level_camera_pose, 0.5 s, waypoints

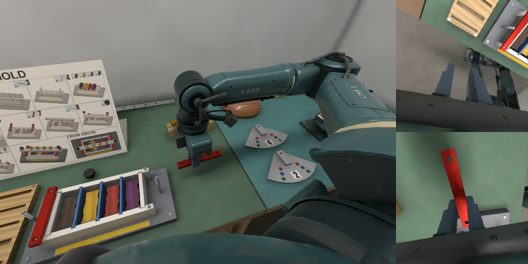R -11 377 285, 0 100 0, 36 1 -93, 17. L -421 228 2, 1 100 0, 84 -1 54, 27. Base. Camera 466, 0 69 72, 100 0 0
R497594321500600500536501407017 L395557251501600500584499554027 B500500500

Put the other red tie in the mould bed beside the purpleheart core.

R485583312500600501586500449000
